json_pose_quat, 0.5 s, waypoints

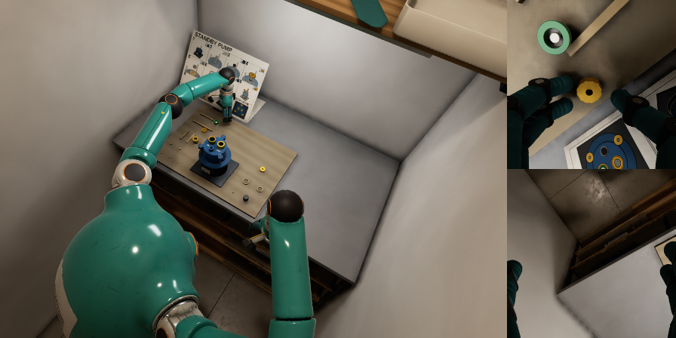R 325 -180 358, 0 0 -100, 0 100 0, 126, tips 0 -75 146, 12 74 147, -12 74 147. L 586 567 40, 1 -1 -100, 27 96 -1, 35, tips 0 27 145, 12 -25 146, -12 -25 146. Base. Camera 72 -377 1145, 36 45 -82, 87 -49 11
{"right": {"position": [0.325, -0.180, 0.358], "rotation": [0.000, 0.000, -1.000, 0.000], "gripper": 0.126, "thumb": [0.000, -0.075, 0.146], "index": [0.012, 0.074, 0.147], "middle": [-0.012, 0.074, 0.147]}, "left": {"position": [0.586, 0.567, 0.040], "rotation": [0.004, 0.137, 0.991, -0.004], "gripper": 0.035, "thumb": [0.000, 0.027, 0.145], "index": [0.012, -0.025, 0.146], "middle": [-0.012, -0.025, 0.146]}, "base": [0.000, 0.000, 0.000]}

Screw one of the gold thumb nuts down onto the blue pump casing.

{"left": {"position": [0.586, 0.567, 0.030], "rotation": [0.005, 0.137, 0.991, -0.004], "gripper": 0.025, "thumb": [0.000, 0.022, 0.145], "index": [0.012, -0.021, 0.146], "middle": [-0.012, -0.021, 0.146]}}
